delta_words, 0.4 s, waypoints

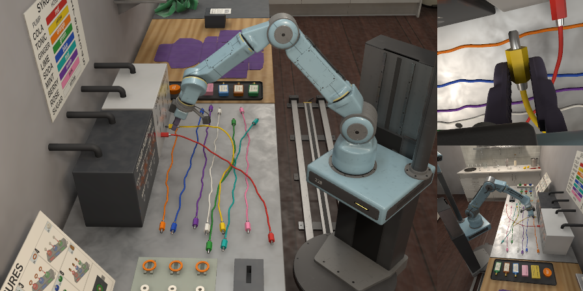R -187 990 1505, -42 91 2, 6 0 100, 16. Base. Camera 1128, -2 58 81, 100 3 0

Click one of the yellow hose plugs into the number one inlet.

R left 15 up 3 away 17 ccw 1 close 16 B500500500
